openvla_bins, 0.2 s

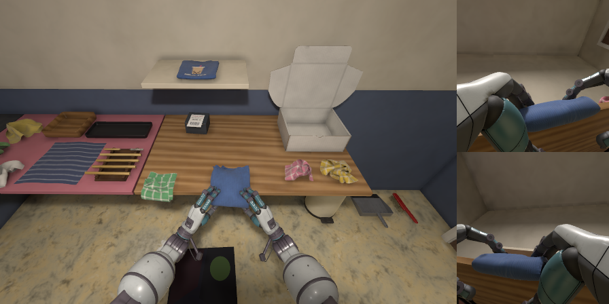R 69 209 884, -65 -48 59, -3 -76 -65, 84, tips 21 5 153, 30 108 155, 6 110 154. L -55 204 885, 63 -49 60, -4 75 66, 84, tips 21 -6 153, 29 -110 154, 6 -110 154. Base. Head 0 43. Camera 1504, 0 -73 -68

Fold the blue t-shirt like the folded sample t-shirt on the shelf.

128 130 126 128 128 128 176 128 128 128 128 128 128 128 128 128 128 131 124 128 128 128 178 128 128 128 129 128 128 128 128 128 128 128 128 128 128
